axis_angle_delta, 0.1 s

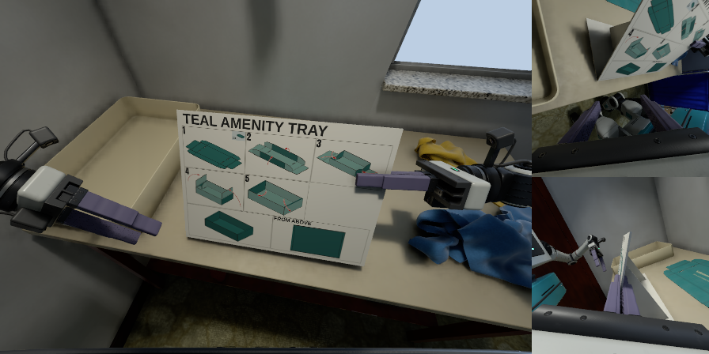R 407 -184 199, 13 99 -10, 85 -17 -50, 3. L 322 232 144, -3 -68 -73, -12 -72 68, 90. Base. Head 0 50. Camera 147 0 519, 64 0 -77, 0 -100 0

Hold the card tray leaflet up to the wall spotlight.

right position: 1.9 -0.1 4.8; rotation: 0.68 -0.15 -0.71 1.9; gripper: 0.0
left position: 0.0 -0.1 0.0; rotation: -0.04 -1.00 -0.01 0.3
base: 0.0 0.0 0.0
